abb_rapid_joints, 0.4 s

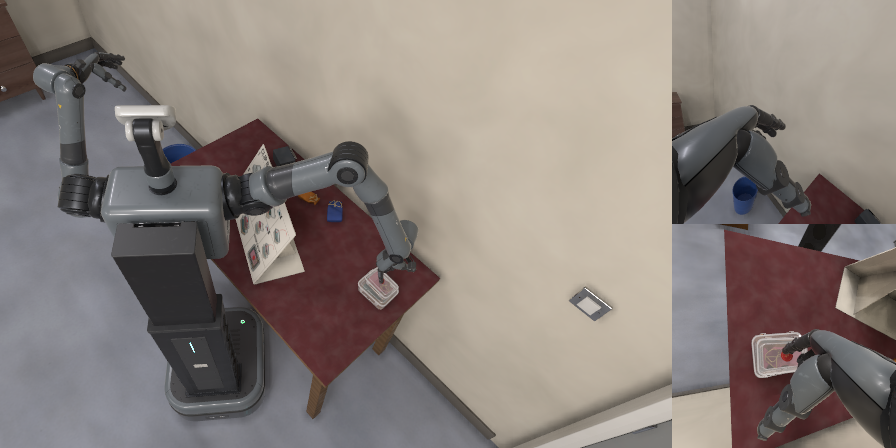R joints 15 129 -119 100 15 34 -23, -8 -685 146, -3 -54 -84, 6 84 -54, 71, tips 17 -13 122, 29 105 124, 6 44 75, -13 40 67. L joints 31 26 13 128 51 -91 57, 571 200 507, 25 -75 -62, -97 -19 -16, 96, tips 17 13 122, 29 -106 123, 6 -107 125, -18 -107 121. Torso joints 748. Base. Camera -715 -270 1476, 56 -14 -81, -10 -99 10
T_ROB_R: MoveAbsJ [15.1,129.2,-119.2,99.9,14.7,34.0,-23.1], vmax, fine, tool0;
T_ROB_R: g_MoveTo 70.7;
T_ROB_R: Set_thumb [16.7,-12.7,121.9];
T_ROB_R: Set_index [29.0,105.4,123.7];
T_ROB_R: Set_middle [5.6,43.5,74.9];
T_ROB_R: Set_ring [-13.1,39.9,67.1];
T_ROB_L: MoveAbsJ [30.8,26.4,13.3,128.2,51.0,-90.6,57.0], vmax, fine, tool0;
T_ROB_L: g_MoveTo 96.0;
T_ROB_L: Set_thumb [16.8,12.7,122.0];
T_ROB_L: Set_index [29.1,-106.0,123.5];
T_ROB_L: Set_middle [5.6,-106.9,124.6];
T_ROB_L: Set_ring [-18.0,-107.0,121.0];
Set_torso [748.2];
Set_base [0.0,0.0,0.0];

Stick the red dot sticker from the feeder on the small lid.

T_ROB_R: MoveAbsJ [15.2,128.9,-119.5,99.6,15.0,34.0,-23.4], vmax, fine, tool0;
T_ROB_R: g_MoveTo 70.8;
T_ROB_R: Set_thumb [17.0,-12.2,122.2];
T_ROB_R: Set_index [29.1,105.4,124.1];
T_ROB_R: Set_middle [5.6,43.5,75.0];
T_ROB_R: Set_ring [-13.1,39.9,67.2];
T_ROB_L: Set_index [29.1,-105.9,123.5];
